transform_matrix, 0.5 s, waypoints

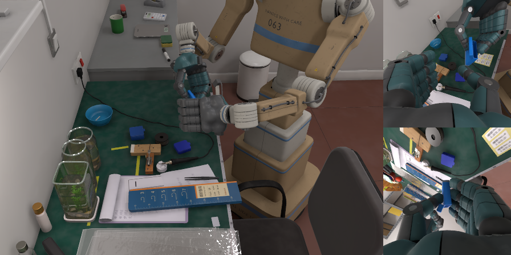R 526 -147 215, 41 49 -77, -91 22 -35, 12, tips 0 -21 178, 43 16 183, 14 16 183, -14 16 183, -43 16 183. L 642 -37 262, -5 -89 -46, -94 19 -27, 56, tips 0 42 181, 43 -39 183, 14 -39 183, -14 -39 183, -43 -39 183. Camera 1411 664 1075, -56 -51 -65, -68 74 0
right matrix: 0.006 -0.910 0.414 0.526 -0.847 0.216 0.486 -0.147 -0.532 -0.354 -0.770 0.215; gripper: 0.012; thumb: 0.000 -0.021 0.178; index: 0.043 0.016 0.183; middle: 0.014 0.016 0.183; ring: -0.014 0.016 0.183; little: -0.043 0.016 0.183
left matrix: -0.327 -0.944 -0.051 0.642 -0.417 0.193 -0.888 -0.037 0.848 -0.269 -0.457 0.262; gripper: 0.056; thumb: 0.000 0.042 0.181; index: 0.043 -0.039 0.183; middle: 0.014 -0.039 0.183; ring: -0.014 -0.039 0.183; little: -0.043 -0.039 0.183

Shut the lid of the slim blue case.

right matrix: 0.026 -0.906 0.423 0.523 -0.868 0.190 0.459 -0.141 -0.496 -0.379 -0.781 0.213; gripper: 0.000; thumb: 0.000 -0.007 0.173; index: 0.043 0.008 0.180; middle: 0.014 0.005 0.178; ring: -0.014 0.004 0.178; little: -0.043 0.008 0.180
left matrix: -0.327 -0.944 -0.050 0.642 -0.419 0.192 -0.887 -0.038 0.847 -0.269 -0.458 0.262; gripper: 0.057; index: 0.043 -0.039 0.184; ring: -0.014 -0.040 0.183
